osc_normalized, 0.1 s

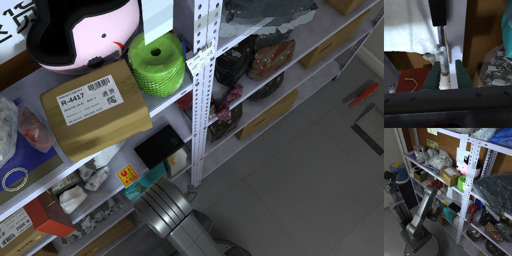R 16 455 936, -35 94 -7, 2 -6 -100, 25. Camera -12 155 2102, 23 29 -93, 79 -62 1

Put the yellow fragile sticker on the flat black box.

[-0.015, 0.043, -0.004, 0.025, 0.011, -0.001, 0.54]
